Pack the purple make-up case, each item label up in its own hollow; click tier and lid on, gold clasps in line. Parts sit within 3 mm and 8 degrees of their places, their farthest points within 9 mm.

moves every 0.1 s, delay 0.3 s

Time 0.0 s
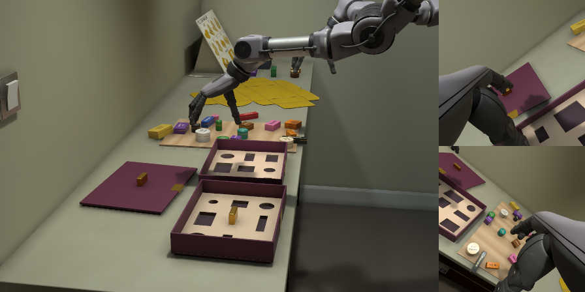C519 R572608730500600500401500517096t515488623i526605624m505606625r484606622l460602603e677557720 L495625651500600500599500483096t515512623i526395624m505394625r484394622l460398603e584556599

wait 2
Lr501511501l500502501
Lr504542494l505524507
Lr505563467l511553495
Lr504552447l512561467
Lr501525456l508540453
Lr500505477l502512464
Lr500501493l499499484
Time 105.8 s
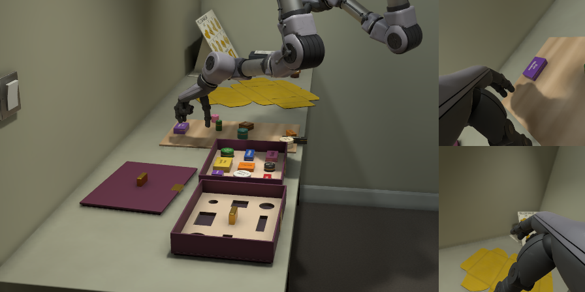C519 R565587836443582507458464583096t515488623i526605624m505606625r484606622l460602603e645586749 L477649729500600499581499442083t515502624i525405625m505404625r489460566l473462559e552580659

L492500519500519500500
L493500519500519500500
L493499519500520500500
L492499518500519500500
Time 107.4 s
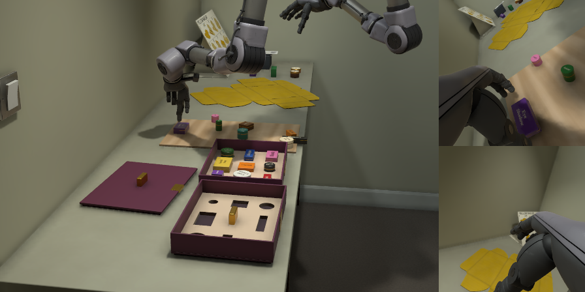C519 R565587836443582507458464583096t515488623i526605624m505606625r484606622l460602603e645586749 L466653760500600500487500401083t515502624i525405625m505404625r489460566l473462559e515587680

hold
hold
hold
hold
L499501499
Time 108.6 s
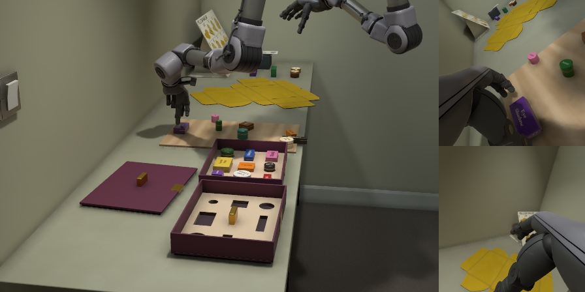C519 R565587836443582507458464583096t515488623i526605624m505606625r484606622l460602603e645586749 L465656761500600500482500402083t515502624i525405625m505404625r489460566l473462559e513587683

L500510500t500494500i499506500m500505500
L500506500t500491500i499509500m500509500
L500503500t500494500i499506500m500506500
Lt500495500i499506500m500505500
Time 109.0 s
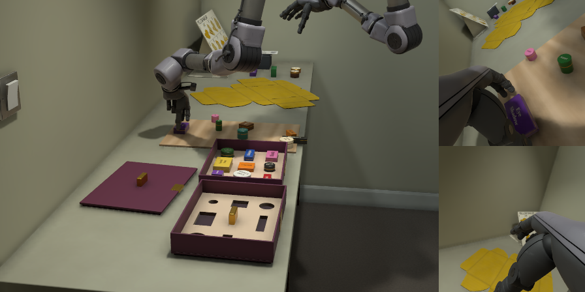C519 R565587836443582507458464583096t515488623i526605624m505606625r484606622l460602603e645586749 L465661761501600500482500402082t515502624i525405625m505405625r489460566l473462559e513587685

Lt500499500i500501500m500501500
Lt500494500i500503500m500502500r500500499
Lt500489500i500505500m500504499r500500497l500500498
Lt500485500i499507500m500506499
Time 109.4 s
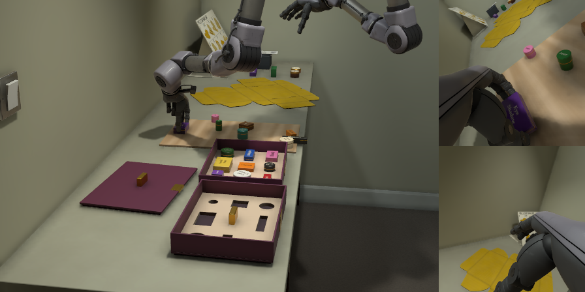C519 R565587836443582507458464583096t515488623i526605624m505606625r484606622l460602603e645586749 L465662761500600500482500402068t515495624i524413625m505412625r489460566l473462559e513587686

L500499500t501487500r500500497l500500497
L500493500t501486500i499509500m500507500r500500497
L500486500l500500498
L500477500r500500497l500500498
L500471500i499508500r500500497l500500498
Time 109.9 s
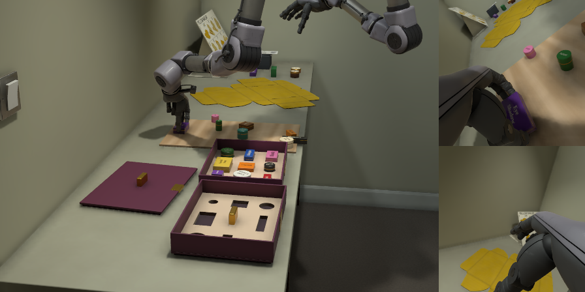C519 R565587836443582507458464583096t515488623i526605624m505606625r484606622l460602603e645586749 L465662761501600500482500402065t515493624i524413625m505413625r489460563l473462557e513587686

L499470500
L500475500r500499497l500499498
L500481500
L500487500
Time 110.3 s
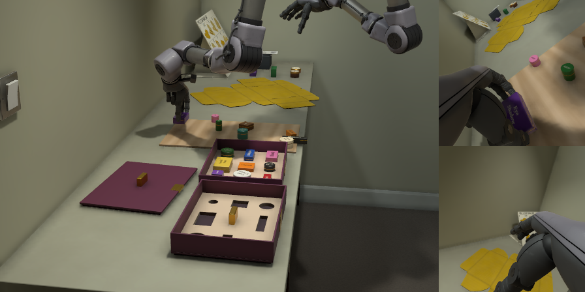C519 R565587836443582507458464583096t515488623i526605624m505606625r484606622l460602603e645586749 L465652761500600500482500402065t515494625i524414625m505414625r489460559l473462554e513587682

Lt502485499r500499499l500499498
L500498500
hold
Lr500499499l500499499
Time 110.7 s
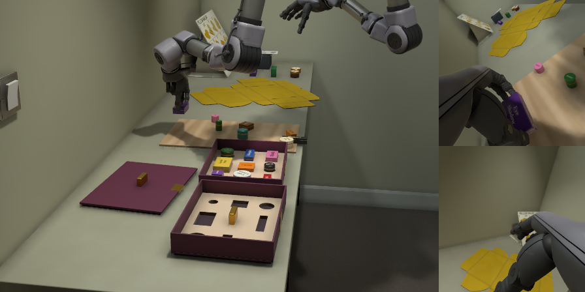C519 R565587836443582507458464583096t515488623i526605624m505606625r484606622l460602603e645586749 L465644761500600500482500402065t515494625i524414625m505414625r488459557l473461553e513587680

B499500500
B495501500
B489502500
B481503500
B473504500
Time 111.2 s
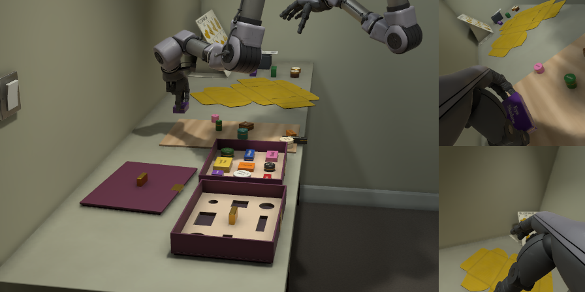C519 R565587836443582507458464583096t515488623i526605624m505606625r484606622l460602603e645586748 L465644761500600500482500402065t515494624i524414625m505413625r488458556l472460550e513587680

B465506499
B458507499
B451508499
B446508500
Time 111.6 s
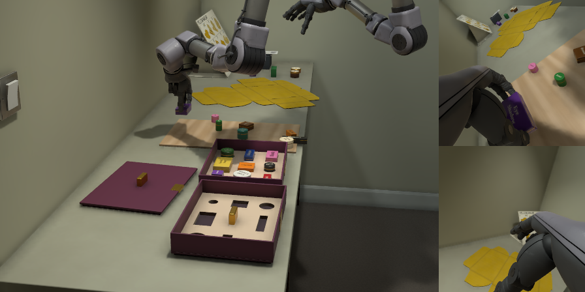C519 R569587829443582507458464583096t515488623i526605624m505606625r484606622l460602603e648586742 L469644755500600500482500402065t515494624i524414625m505413625r488457555l472460550e516587673

B442509500
B437510499
B433511499
B431511499
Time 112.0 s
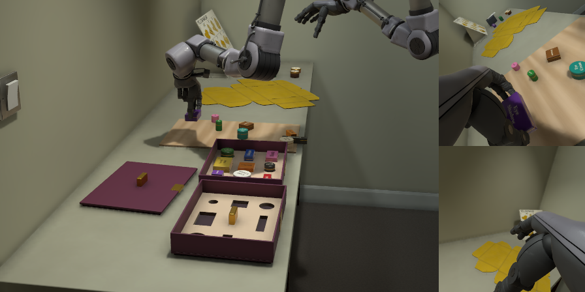C519 R578587810444582507458464583096t515488623i526605624m505606625r484606622l460602603e657586723 L478644736501600500482500402065t515494624i524414625m505413625r488457555l472460550e525587655

B429512499
B429512499
B429511499
B431510499
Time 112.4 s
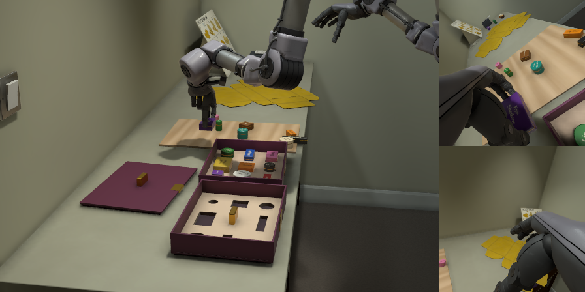C519 R591587785443582507458464583096t515488623i526605624m505606625r484606622l460602603e670586698 L490644711500600500482500402065t515494624i524414625m505413625r488457555l472460550e537587629

B432511499
B436511499
L499500500 B439510500
B446508500
